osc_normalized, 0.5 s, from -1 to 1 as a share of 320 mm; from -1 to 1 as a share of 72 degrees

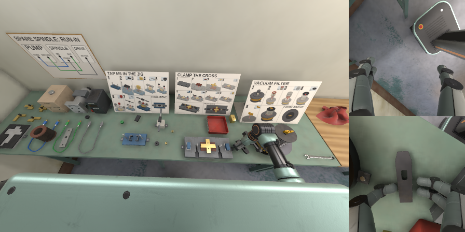R 383 -422 860, 0 0 -100, -47 88 0, 36, tips 0 -27 130, 12 26 130, -12 26 131. L 108 330 832, 0 0 -100, -64 -77 0, 126, tips 0 75 145, 12 -74 147, -12 -74 147. Base. Camera 120 2 1609, 54 2 -84, 3 -100 0

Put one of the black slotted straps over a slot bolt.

[0.000, 0.000, 0.000, 0.000, 0.000, 0.000, 0.60, 0.000, 0.004, 0.001, 0.000, -0.028, 0.000, 0.000, -0.029, -0.001, 0.000, 0.000, 0.000, 0.000, 0.000, 0.000, -1.00, 0.000, 0.000, 0.000, 0.000, 0.000, 0.000, 0.000, 0.000, 0.000, 0.000, 0.000, 0.000]
